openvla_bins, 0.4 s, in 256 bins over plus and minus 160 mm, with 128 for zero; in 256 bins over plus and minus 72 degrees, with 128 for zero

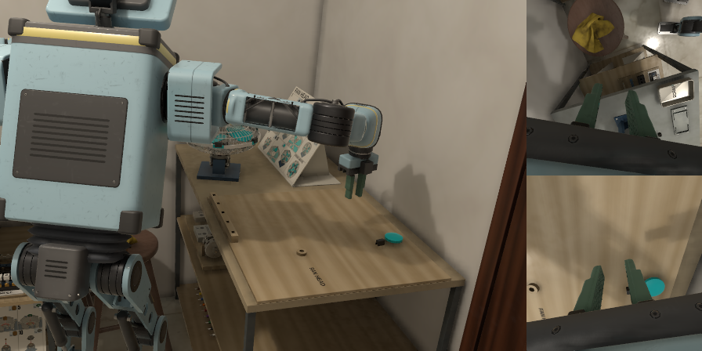R 267 52 1604, -7 92 38, 84 -14 52, 29. L -602 -221 1815, -7 93 37, -26 34 -90, 32. Base. Camera 754, 7 -93 -37

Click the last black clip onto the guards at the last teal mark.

168 177 97 127 135 131 68 128 128 128 128 128 128 75 128 128 128
